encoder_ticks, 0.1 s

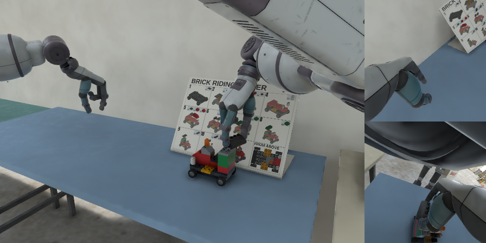R joints 67 39 -64 92 97 -108 -113, 564 -183 159, 0 1 -100, -97 26 1, 36, tips 22 20 153, 22 97 155, 9 55 78. L joints 10 59 -6 120 42 -63 26, 559 403 162, -1 1 -100, -100 10 1, 20, tips 21 -30 153, 23 -86 155, 9 -54 93. Torso joints 535. Base. Camera -119 -468 447, 79 53 -31, 56 -83 -1
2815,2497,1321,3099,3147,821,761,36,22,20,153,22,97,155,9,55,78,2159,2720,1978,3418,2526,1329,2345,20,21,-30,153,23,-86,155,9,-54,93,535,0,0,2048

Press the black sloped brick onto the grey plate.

2905,2437,1193,3044,3141,806,639,21,24,51,146,26,66,148,9,55,79,2156,2721,1980,3419,2528,1331,2346,20,21,-30,153,23,-86,155,8,-54,93,535,0,0,2048
